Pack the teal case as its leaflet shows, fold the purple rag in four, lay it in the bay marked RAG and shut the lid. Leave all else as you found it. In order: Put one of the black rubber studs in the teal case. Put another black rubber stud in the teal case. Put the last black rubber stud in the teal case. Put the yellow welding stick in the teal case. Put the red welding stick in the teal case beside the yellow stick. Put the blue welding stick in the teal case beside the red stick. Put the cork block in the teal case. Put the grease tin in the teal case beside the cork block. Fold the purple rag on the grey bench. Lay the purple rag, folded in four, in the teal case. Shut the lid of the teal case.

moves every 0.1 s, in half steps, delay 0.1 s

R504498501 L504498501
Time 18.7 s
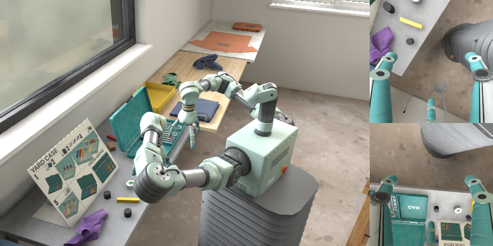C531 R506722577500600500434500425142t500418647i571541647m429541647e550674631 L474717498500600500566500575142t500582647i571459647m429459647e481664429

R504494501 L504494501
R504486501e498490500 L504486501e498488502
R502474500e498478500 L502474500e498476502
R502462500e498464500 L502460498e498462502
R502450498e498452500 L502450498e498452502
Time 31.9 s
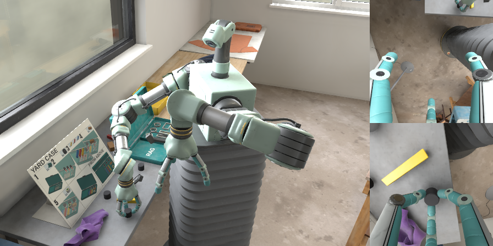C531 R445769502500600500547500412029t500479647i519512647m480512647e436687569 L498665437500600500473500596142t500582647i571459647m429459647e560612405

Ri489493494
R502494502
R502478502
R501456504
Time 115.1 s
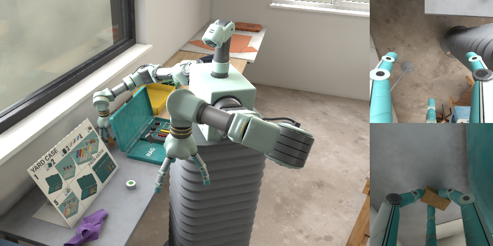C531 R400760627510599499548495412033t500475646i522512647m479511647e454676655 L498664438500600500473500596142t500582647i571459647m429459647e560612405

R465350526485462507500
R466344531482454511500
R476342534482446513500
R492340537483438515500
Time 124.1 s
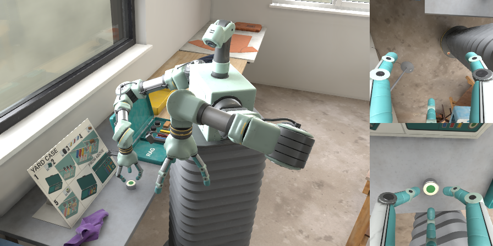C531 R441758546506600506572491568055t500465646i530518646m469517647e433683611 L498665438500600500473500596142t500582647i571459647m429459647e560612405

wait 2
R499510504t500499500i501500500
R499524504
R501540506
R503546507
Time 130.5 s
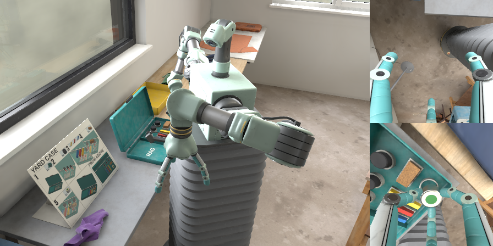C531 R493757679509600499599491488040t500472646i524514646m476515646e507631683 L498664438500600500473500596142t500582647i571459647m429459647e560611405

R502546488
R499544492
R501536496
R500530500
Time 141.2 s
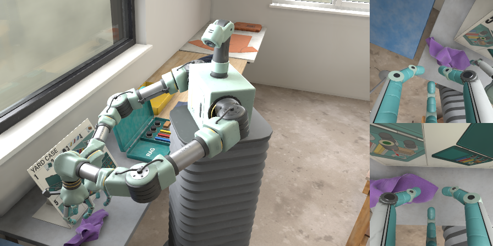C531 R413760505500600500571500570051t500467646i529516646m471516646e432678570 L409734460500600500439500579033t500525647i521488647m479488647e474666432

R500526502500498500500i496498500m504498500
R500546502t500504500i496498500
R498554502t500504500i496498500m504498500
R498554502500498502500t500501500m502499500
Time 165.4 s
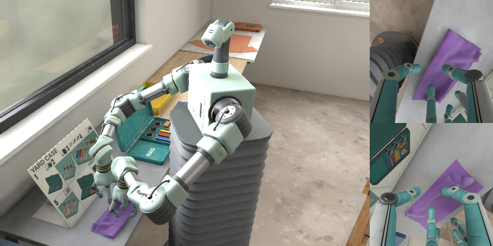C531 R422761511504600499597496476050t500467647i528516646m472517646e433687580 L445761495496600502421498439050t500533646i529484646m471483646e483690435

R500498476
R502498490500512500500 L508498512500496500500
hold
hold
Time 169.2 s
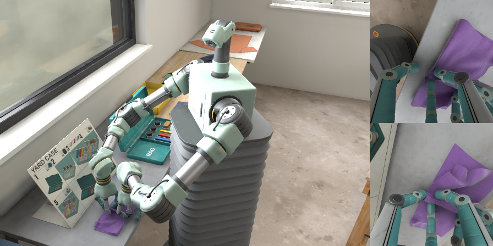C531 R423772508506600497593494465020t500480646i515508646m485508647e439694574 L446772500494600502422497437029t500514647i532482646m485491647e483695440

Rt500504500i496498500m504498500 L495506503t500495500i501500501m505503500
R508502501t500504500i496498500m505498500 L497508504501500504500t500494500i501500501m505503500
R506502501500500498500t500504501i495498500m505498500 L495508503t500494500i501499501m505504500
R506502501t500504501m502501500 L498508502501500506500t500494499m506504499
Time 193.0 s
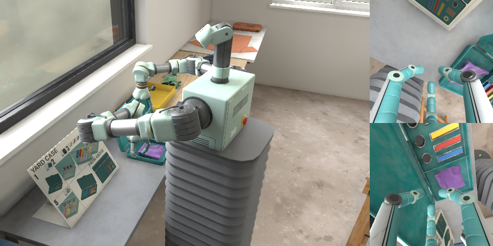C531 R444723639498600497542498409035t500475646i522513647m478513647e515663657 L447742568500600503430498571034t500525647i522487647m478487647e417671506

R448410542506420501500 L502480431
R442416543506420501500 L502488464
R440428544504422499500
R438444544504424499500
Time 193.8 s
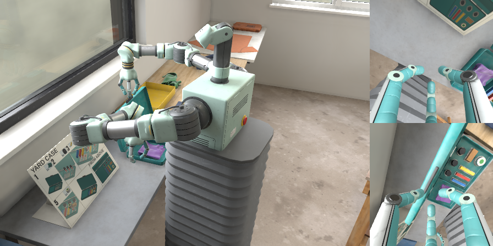C531 R426705652500600499594500467035t500475646i522513647m478513647e498643648 L447739556500600500430500572034t500525647i522487647m478487647e414667496

hold
R502500498
hold
hold
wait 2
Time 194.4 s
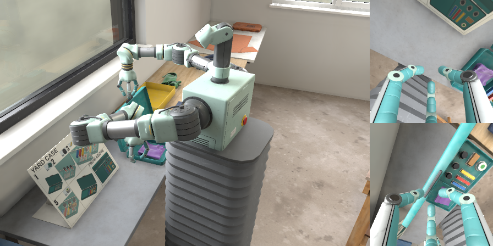C531 R426706653500600500596500471035t500475646i522513647m478513647e497644647 L447739556500600500430500572034t500525647i522487647m478487647e414667496

hold
R505498497
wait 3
R506514501t500495500i504502500m496502500
R508530501t500487500i511506500m488507500
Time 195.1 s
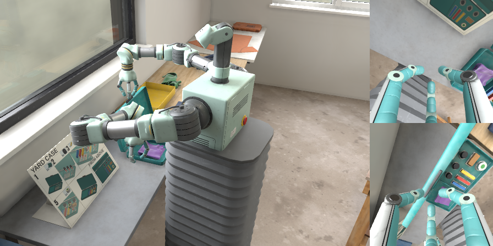C531 R426707653500600500596500471035t500475646i522513647m478513647e497644647 L447739556500600500430500572034t500525647i522487647m478487647e414667496

R510542502t500480500i518510500m482510500
R513538498t500481500i517510500m483510500
R530522491499498504500
R551506485497500508500t500495500
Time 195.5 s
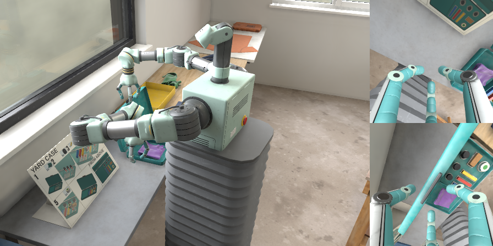C531 R427713653500600500596500471076t500453646i540523647m461523647e498648648 L447739556500600500430500572034t500525647i522487647m478487647e414667496

R574490480492500513500
R589486477487500518500
R600488473484500522500
R609494470484500524500
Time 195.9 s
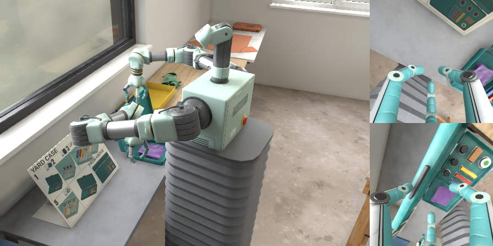C531 R440712650491599495596507471083t500450646i543525647m458525647e516650660 L447739556500600500430500572034t500525647i522487647m478487647e414667496

R611500468484500524500
R609506468481500525500
R603512469481500525500t500502500
R594518472481500525500t500501500
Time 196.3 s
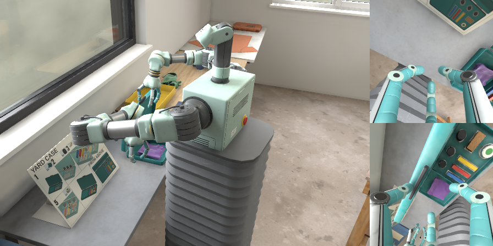C531 R457713645477596485594518470083t500450646i543525647m458525647e540656667 L447739557500600500430500572034t500525647i522487647m478487647e414667496

R568524473481498527500
R543530475481498529500
R538540478481500527500
R554550479484500524500
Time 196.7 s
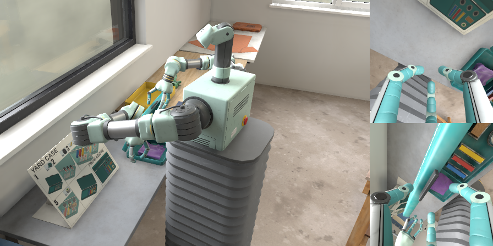C531 R466717641464590477591528468083t500451646i543525647m458525647e555660668 L448739557500600500430500572034t500525647i522487647m478487647e414667496

R570562480486500520500
R576572481489500518500i500498500
R572578482489500516500
R564582485491500515500i500497500
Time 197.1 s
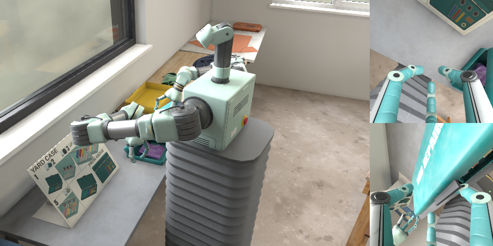C531 R478729638453583469586536465084t500451646i543527647m458525647e573664665 L448739557500600500430500572034t500525647i522487647m478487647e414667496

R555584485492500513500
R549584488494500511500
R542584489494500509500i500496500
R536582492494500509500
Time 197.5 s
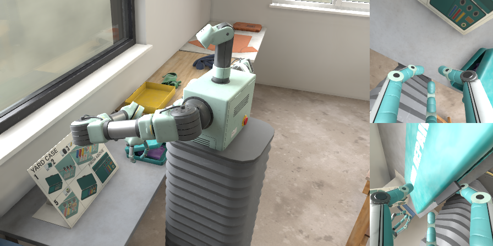C531 R485742636448578466584540464083t500451646i543526647m458525647e579666663 L447739557500600500430500572034t500525647i522487647m478487647e414667496

R530578493494500509500
R523570494497500508500
R517560495
R511548496i499498500
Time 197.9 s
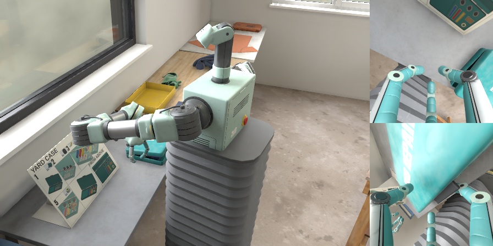C531 R490755635444575464582543462083t500451646i543524647m458525647e581671662 L447739557500600500430500571034t500525647i522487647m478487647e414667496

R509528495505498493500
R512508492511498484500i499499500
R518490491519498471500i500501500
R524482492525500462500i500502500
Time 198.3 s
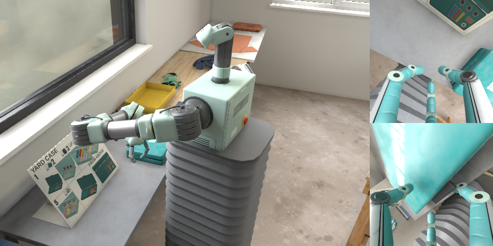C531 R492760634450580466585539465082t500451646i543523647m458525647e579673662 L447739557500600500430500572034t500525647i522487647m478487647e414667496

R525478494530502454500
R525478494535502451500
R521490496530502458500
R515506496521500471500
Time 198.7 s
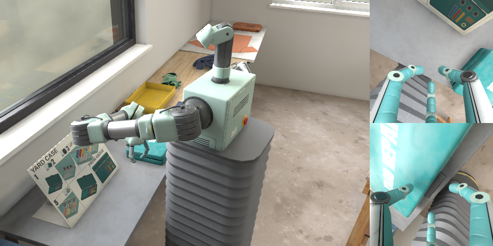C531 R497757634472594481593522469082t500451646i543524647m458525647e574672663 L447739557500600500430500572034t500525647i522487647m478487647e414667496

R510522500
R504528499
R504530499502500498500
R505534497
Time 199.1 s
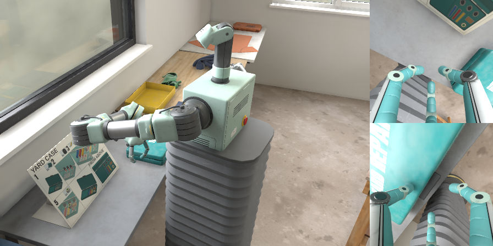C531 R497760634477596486594518471082t500451646i543524647m458525647e571673663 L447739556500600500430500572034t500525647i522487647m478487647e414667496

R504532499t500499501
R502526498
hold
hold
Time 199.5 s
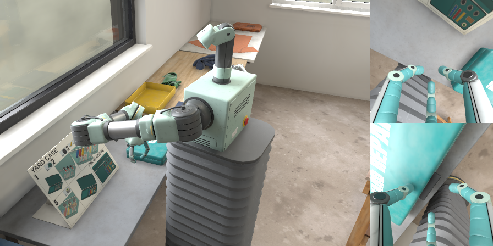C531 R497762634474596487593521471082t500451646i543524647m458525647e572675663 L448739556500600500430500572034t500525647i522487647m478487647e414667496

R502500498t500498502
R504474499
R502428498498500486500t500498502
R498384498503500482500 L500496498
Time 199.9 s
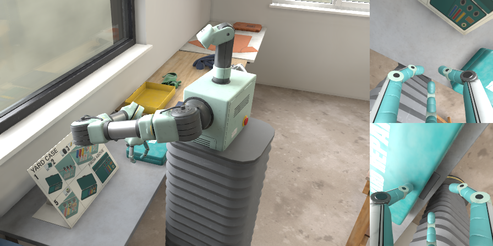C531 R498759634477596487594518470083t500449647i542524647m458525647e572673663 L447739557500600500430500571034t500525647i522487647m478487647e414668496

R501352494510500479500t500501499e472438520
R502348490514500476500
R503370492514500478500
R501402494511500482500
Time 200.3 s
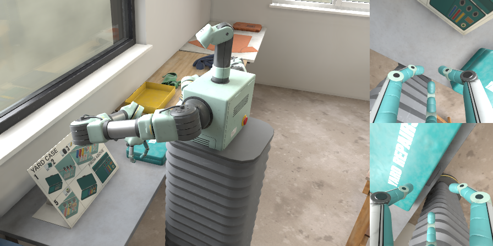C531 R498738634487599492595510471083t500450647i543524647m458525647e569666666 L447739556500600500430500572034t500525647i522487647m478487647e414667496

R500442498
R500470498
hold
hold
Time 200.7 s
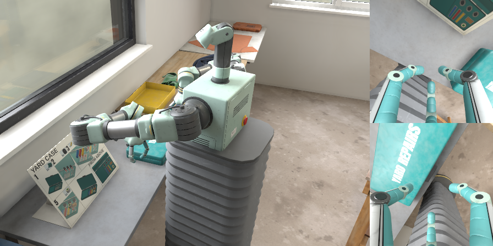C531 R498729634493600496596505471083t500450646i543524647m458525647e565661667 L447739557500600500430500572034t500525647i522487647m478487647e414667496

hold
hold
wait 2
R498500498
hold
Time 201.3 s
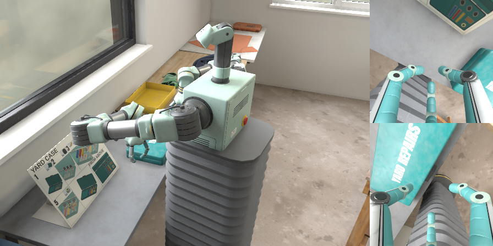C531 R498728634493600496596505471083t500450646i543524647m458525647e565661667 L447739557500600500430500572034t500525647i522487647m478487647e414667496

R498498498
hold
hold
hold
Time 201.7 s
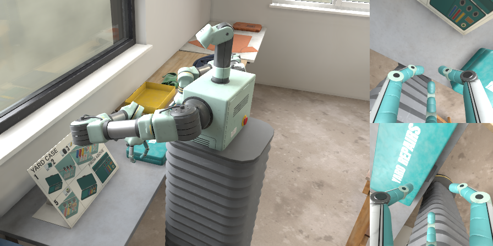C531 R498729634493600496596505471083t500450646i543524647m458525647e564661667 L447739557500600500430500572034t500525647i522487647m478487647e414667496

hold
R501498496
hold
hold
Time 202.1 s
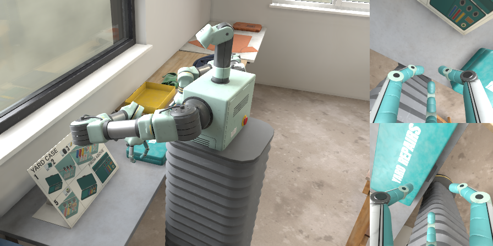C531 R498729634493600496596505471083t500450646i543524647m458525647e564661667 L447739557500600500430500572034t500525647i522487647m478487647e414667496

hold
hold
hold
hold
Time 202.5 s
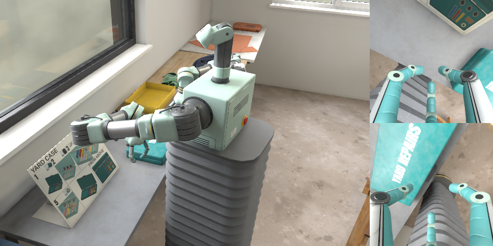C531 R498729634493600496596505471083t500450646i543524647m458525647e564661667 L447739557500600500430500572034t500525647i522487647m478487647e414667496

done
